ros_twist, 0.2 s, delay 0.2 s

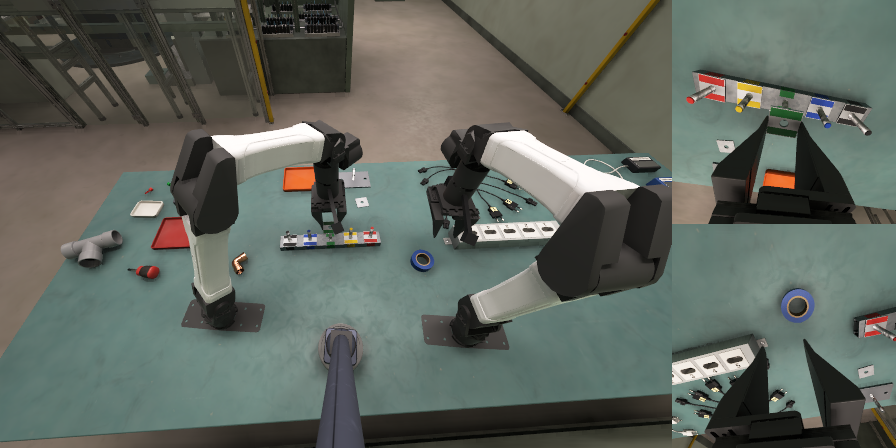R 265 -252 922, 0 1 -100, -4 100 1, 49. L 293 46 892, 2 -2 -100, -12 99 -2, 39. Camera -88 5 1435, 58 4 -81, 6 -100 0

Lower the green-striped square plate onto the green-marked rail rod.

right_twist: {linear: {x: 0.000, y: 0.000, z: 0.000}, angular: {x: 0.00, y: 0.00, z: 0.00}}
right_gripper: {position: 0.049}
left_twist: {linear: {x: 0.007, y: -0.005, z: -0.012}, angular: {x: 0.00, y: 0.00, z: 0.00}}
left_gripper: {position: 0.029}
